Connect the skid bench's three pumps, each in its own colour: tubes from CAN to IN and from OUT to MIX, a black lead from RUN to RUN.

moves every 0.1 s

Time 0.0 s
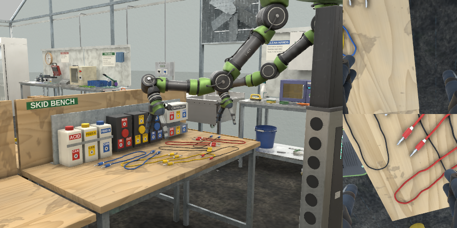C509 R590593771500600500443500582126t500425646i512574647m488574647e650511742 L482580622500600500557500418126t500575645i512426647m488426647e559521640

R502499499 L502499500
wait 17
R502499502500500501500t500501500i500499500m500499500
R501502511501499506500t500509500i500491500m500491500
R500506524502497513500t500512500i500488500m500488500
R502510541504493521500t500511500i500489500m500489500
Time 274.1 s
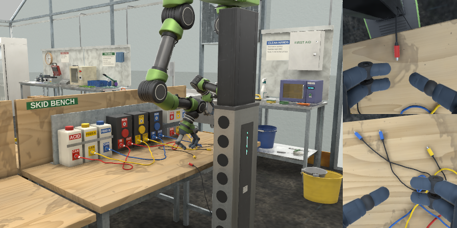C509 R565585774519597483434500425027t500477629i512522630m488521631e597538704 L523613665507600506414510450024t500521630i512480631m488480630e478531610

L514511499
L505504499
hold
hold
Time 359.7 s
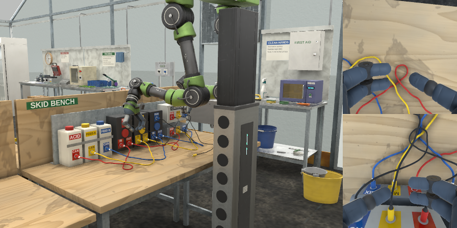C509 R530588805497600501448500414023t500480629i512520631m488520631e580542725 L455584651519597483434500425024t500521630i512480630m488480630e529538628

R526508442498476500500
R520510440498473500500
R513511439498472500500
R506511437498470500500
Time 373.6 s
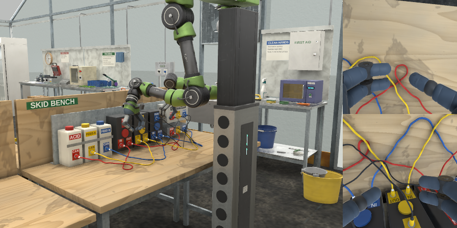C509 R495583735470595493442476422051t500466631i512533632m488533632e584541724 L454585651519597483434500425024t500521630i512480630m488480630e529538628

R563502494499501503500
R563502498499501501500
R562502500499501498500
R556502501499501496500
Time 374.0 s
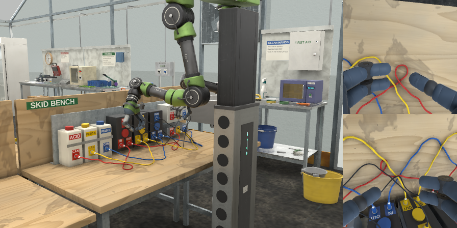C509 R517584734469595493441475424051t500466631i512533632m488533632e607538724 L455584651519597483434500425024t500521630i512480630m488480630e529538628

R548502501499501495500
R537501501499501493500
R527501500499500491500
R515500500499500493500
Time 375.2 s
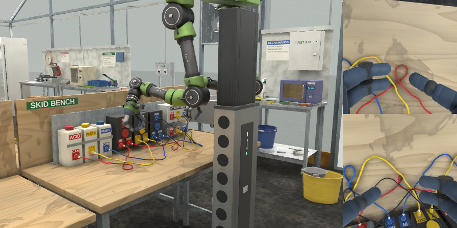C509 R531584735479597491438480424051t500466631i512533632m488533632e618534723 L455584651519597483434500425024t500521630i512480630m488480630e529538628

hold
hold
hold
hold
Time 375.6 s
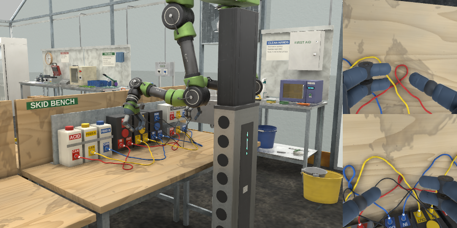C509 R531584735479597491438480424051t500466631i512533632m488533632e618534723 L455584651519597483434500425024t500521630i512480630m488480630e529538628

done
